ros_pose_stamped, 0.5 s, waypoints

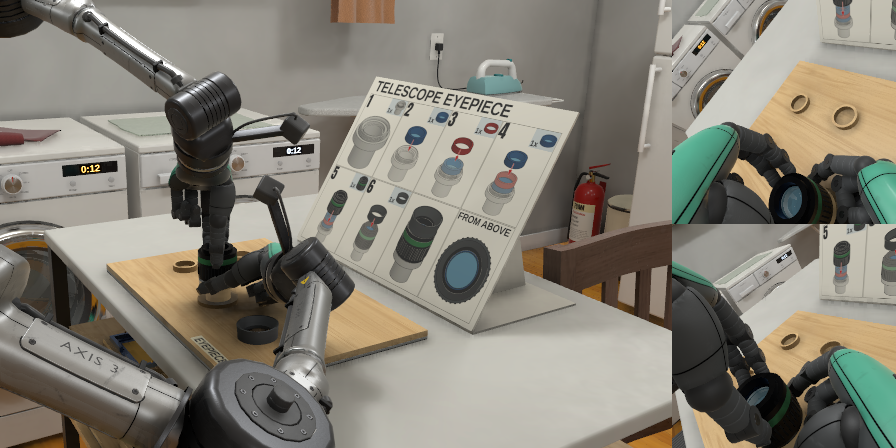R 489 77 42, -46 77 -44, 86 51 0, 26, tips 15 20 125, 15 77 125, 7 45 63, -10 43 56, -22 42 51. L 488 81 84, -1 0 -100, -46 -89 0, 44, tips 15 -16 125, 24 -76 126, 6 -75 126, -10 -40 66, -21 -39 59. Camera 44 -739 398, 59 76 -29, 80 -60 3
right_pose: {position: {x: 0.4894, y: 0.0771, z: 0.0419}, orientation: {x: -0.422, y: -0.737, z: -0.261, w: 0.459}}
right_gripper: {position: 0.0256}
right_thumb: {thumb_x: 0.0153, thumb_y: 0.0203, thumb_z: 0.1247}
right_index: {index_x: 0.0153, index_y: 0.0767, index_z: 0.1254}
right_middle: {middle_x: 0.0067, middle_y: 0.0449, middle_z: 0.0630}
right_ring: {ring_x: -0.0101, ring_y: 0.0431, ring_z: 0.0558}
right_little: {little_x: -0.0218, little_y: 0.0416, little_z: 0.0510}
left_pose: {position: {x: 0.4878, y: 0.0813, z: 0.0836}, orientation: {x: -0.972, y: 0.235, z: 0.006, w: 0.001}}
left_gripper: {position: 0.0441}
left_thumb: {thumb_x: 0.0152, thumb_y: -0.0163, thumb_z: 0.1248}
left_index: {index_x: 0.0243, index_y: -0.0761, index_z: 0.1259}
left_middle: {middle_x: 0.0061, middle_y: -0.0748, middle_z: 0.1257}
left_ring: {ring_x: -0.0097, ring_y: -0.0402, ring_z: 0.0660}
left_little: {little_x: -0.0210, little_y: -0.0393, little_z: 0.0594}

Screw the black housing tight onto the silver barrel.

right_pose: {position: {x: 0.4888, y: 0.0773, z: 0.0424}, orientation: {x: -0.426, y: -0.736, z: -0.262, w: 0.456}}
right_gripper: {position: 0.0109}
right_thumb: {thumb_x: 0.0162, thumb_y: 0.0375, thumb_z: 0.1204}
right_index: {index_x: 0.0169, index_y: 0.0595, index_z: 0.1222}
right_middle: {middle_x: 0.0067, middle_y: 0.0450, middle_z: 0.0630}
right_ring: {ring_x: -0.0103, ring_y: 0.0434, ring_z: 0.0555}
right_little: {little_x: -0.0214, little_y: 0.0416, little_z: 0.0510}
left_pose: {position: {x: 0.4896, y: 0.0834, z: 0.0825}, orientation: {x: -0.856, y: 0.517, z: 0.006, w: 0.003}}
left_gripper: {position: 0.0265}
left_thumb: {thumb_x: 0.0163, thumb_y: -0.0403, thumb_z: 0.1193}
left_index: {index_x: 0.0222, index_y: -0.0638, index_z: 0.1228}
left_middle: {middle_x: 0.0061, middle_y: -0.0635, middle_z: 0.1216}
left_ring: {ring_x: -0.0097, ring_y: -0.0401, ring_z: 0.0618}
left_little: {little_x: -0.0210, little_y: -0.0393, little_z: 0.0564}
